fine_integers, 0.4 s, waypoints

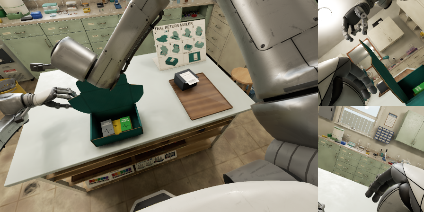R 634 120 1126, 34 23 -91, 94 -12 32, 41, tips 14 22 134, 25 79 136, 7 79 136, -11 44 71. L 676 237 937, 0 -71 -70, 0 70 -71, 30, tips 15 -27 134, 25 -74 135, 6 -74 135, -12 -74 131. Base. Head -19 51. Camera 130 -23 1452, 59 -20 -78, -32 -95 0
63368,11963,112570,22135,20358,6385,4130,1386,2186,13405,2534,7939,13569,707,7934,13555,-1058,4361,7118,67628,23702,93671,40,28968,-12128,3008,1480,-2741,13366,2468,-7381,13542,626,-7356,13512,-1166,-7389,13088,0,0,0,-3289,8869

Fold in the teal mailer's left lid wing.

63500,12052,112477,22117,20352,6399,4149,1372,2159,13408,2533,7951,13571,705,7946,13560,-1056,4360,7126,67664,23798,93556,-88,29002,-12086,2984,1503,-2738,13364,2467,-7385,13540,624,-7323,13510,-1165,-7394,13085,11,1,0,-3285,8870
